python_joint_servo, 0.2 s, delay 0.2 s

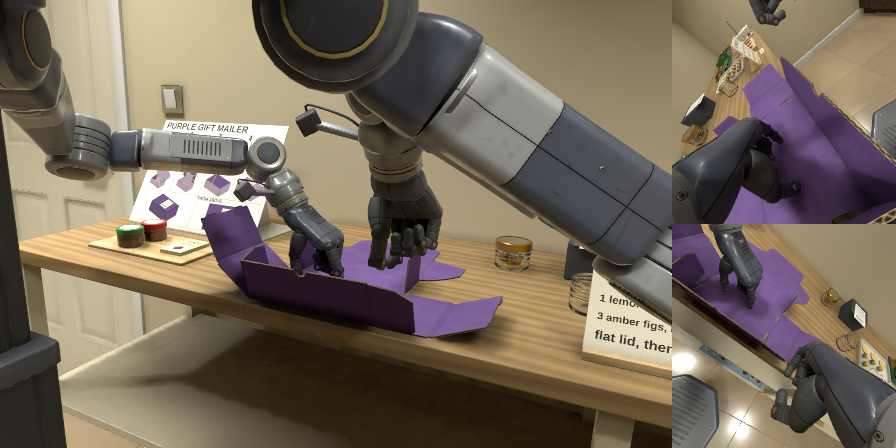R joints 65 57 -93 139 41 -102 63, 311 -166 121, -20 0 -98, 98 2 -20, 10, tips 18 29 106, 18 65 108, 6 43 74, -10 40 66, -21 39 60. L joints 33 62 -90 78 90 -58 -51, 470 25 17, 1 1 -100, -2 100 1, 39, tips 14 -13 125, 13 -92 126, 6 -44 70, -10 -40 62, -21 -39 56. Torso joints 636. Base. Camera -258 -387 329, 86 45 -23, 46 -89 2
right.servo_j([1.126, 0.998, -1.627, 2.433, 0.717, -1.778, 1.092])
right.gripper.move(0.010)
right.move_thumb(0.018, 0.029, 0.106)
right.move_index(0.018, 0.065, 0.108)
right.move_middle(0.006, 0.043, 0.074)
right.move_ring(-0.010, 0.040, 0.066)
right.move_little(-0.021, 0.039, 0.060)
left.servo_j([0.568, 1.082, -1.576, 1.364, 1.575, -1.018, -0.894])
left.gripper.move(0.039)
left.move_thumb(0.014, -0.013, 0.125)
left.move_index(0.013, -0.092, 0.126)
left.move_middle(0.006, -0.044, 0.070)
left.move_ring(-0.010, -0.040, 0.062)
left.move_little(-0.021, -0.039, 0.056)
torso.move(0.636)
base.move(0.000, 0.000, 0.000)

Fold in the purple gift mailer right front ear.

right.servo_j([1.118, 1.000, -1.617, 2.427, 0.724, -1.782, 1.092])
right.gripper.move(0.017)
right.move_thumb(0.018, 0.022, 0.114)
right.move_index(0.017, 0.074, 0.118)
right.move_middle(0.006, 0.044, 0.085)
right.move_ring(-0.010, 0.039, 0.071)
right.move_little(-0.021, 0.039, 0.061)
left.servo_j([0.562, 1.065, -1.596, 1.333, 1.558, -1.013, -0.908])
left.gripper.move(0.032)
left.move_thumb(0.015, -0.014, 0.125)
left.move_index(0.015, -0.080, 0.126)
left.move_middle(0.006, -0.044, 0.065)
left.move_ring(-0.010, -0.041, 0.057)
left.move_little(-0.021, -0.040, 0.053)
torso.move(0.634)
